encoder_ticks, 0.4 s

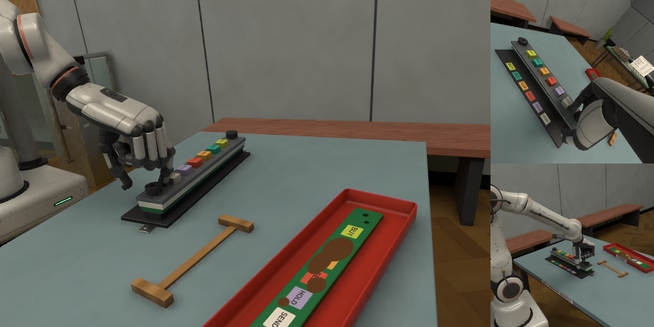R joints -5 -8 132 30 32 -68, 509 125 923, 0 0 -100, 83 56 0, 29, tips 22 32 177, 21 103 178, 9 61 105, -14 58 94, -30 55 85. Torso joints 438. Base. Camera 1041 -253 1182, -56 74 -37, 82 57 -9
1989,1962,3550,2394,2416,1279,29,22,32,177,21,103,178,9,61,105,-14,58,94,-30,55,85,438,0,0,2048

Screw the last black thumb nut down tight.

2000,1998,3516,2414,2431,1231,28,22,32,177,21,102,178,9,62,105,-14,57,93,-29,55,85,438,0,0,2048
